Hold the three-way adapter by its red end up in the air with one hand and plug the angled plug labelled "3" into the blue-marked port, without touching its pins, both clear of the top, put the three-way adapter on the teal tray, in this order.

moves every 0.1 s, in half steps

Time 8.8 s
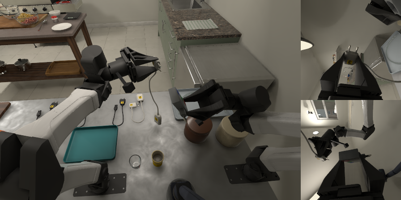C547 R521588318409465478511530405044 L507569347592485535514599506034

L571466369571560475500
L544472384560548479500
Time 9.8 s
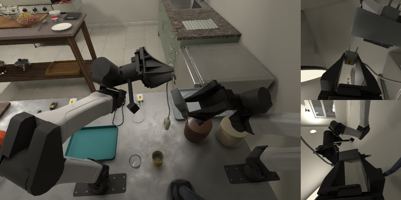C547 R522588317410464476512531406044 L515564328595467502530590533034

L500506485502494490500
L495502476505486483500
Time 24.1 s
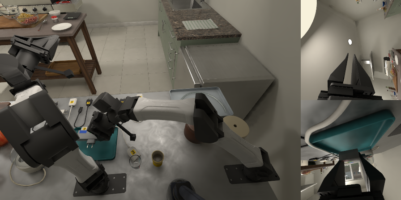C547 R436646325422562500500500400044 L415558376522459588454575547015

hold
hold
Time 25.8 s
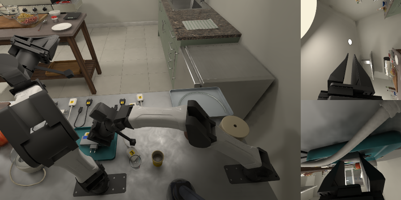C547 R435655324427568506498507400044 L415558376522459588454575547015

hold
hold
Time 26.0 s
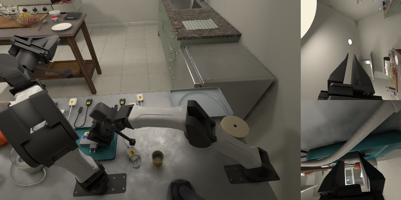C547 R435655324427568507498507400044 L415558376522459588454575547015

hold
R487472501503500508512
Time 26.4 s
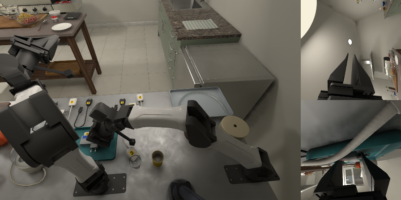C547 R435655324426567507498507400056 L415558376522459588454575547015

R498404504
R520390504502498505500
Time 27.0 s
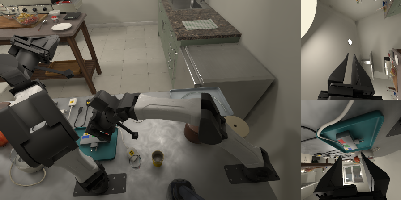C547 R441636324425566507497508400056 L415558376522459588454575547015

R574410500
R560442501
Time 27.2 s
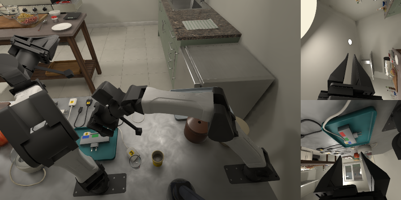C547 R446628324424565508497508400056 L415558376522459588454575547015

R551470502
hold
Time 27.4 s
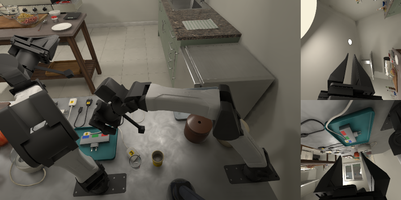C547 R448627324425565508497508400056 L415558376522459588454575547015

hold
hold
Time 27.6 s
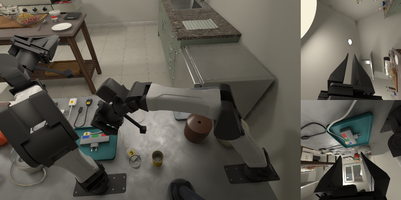C547 R449628324426567507497508400056 L415558376522459588454575547015

hold
hold
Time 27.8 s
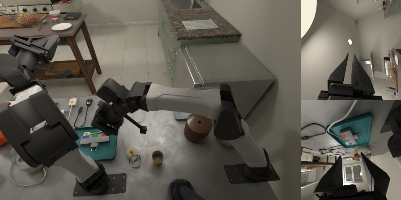C547 R449628324426567507497508400056 L415558376522459588454575547015

hold
hold
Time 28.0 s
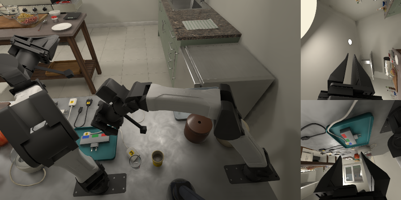C547 R449628324426567507497508400056 L415558376522459588454575547015

hold
hold
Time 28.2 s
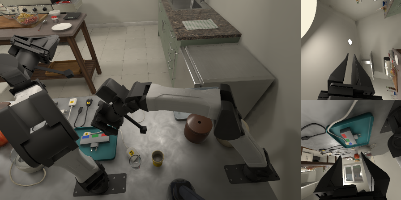C547 R449628324426567507497508400056 L415558376522459588454575547015

hold
hold
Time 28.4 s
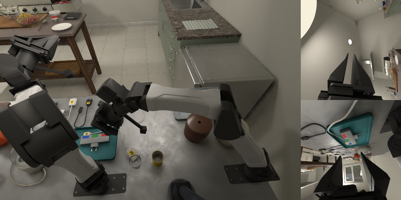C547 R449628324426567507497508400056 L415557376522459588454575547015

done
